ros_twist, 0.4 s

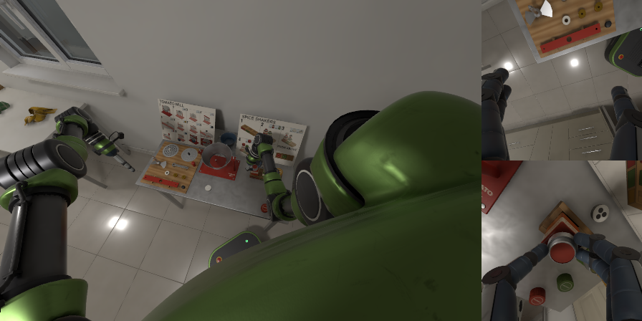R 452 -356 918, -1 -15 -99, 7 -99 15, 32, tips 0 -26 145, 12 23 146, -12 24 147. L 717 244 1141, 4 1 -100, -94 -34 -4, 126, tips 0 75 145, 12 -74 147, -12 -74 147. Base. Camera 93 -35 1802, 43 -26 -86, -52 -86 0

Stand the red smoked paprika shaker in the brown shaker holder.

right_twist: {linear: {x: 0.001, y: -0.020, z: -0.016}, angular: {x: 0.21, y: 0.00, z: 0.00}}
right_gripper: {position: 0.017}
right_thumb: {thumb_x: 0.000, thumb_y: 0.000, thumb_z: 0.000}
right_index: {index_x: 0.000, index_y: 0.000, index_z: 0.000}
right_middle: {middle_x: 0.000, middle_y: 0.000, middle_z: 0.000}
left_twist: {linear: {x: 0.000, y: 0.000, z: 0.000}, angular: {x: 0.00, y: 0.00, z: 0.00}}
left_gripper: {position: 0.126}
left_thumb: {thumb_x: 0.000, thumb_y: 0.000, thumb_z: 0.000}
left_index: {index_x: 0.000, index_y: 0.000, index_z: 0.000}
left_middle: {middle_x: 0.000, middle_y: 0.000, middle_z: 0.000}
cmd_vel: {linear: {x: 0.000, y: 0.000}, angular: {z: 0.000}}
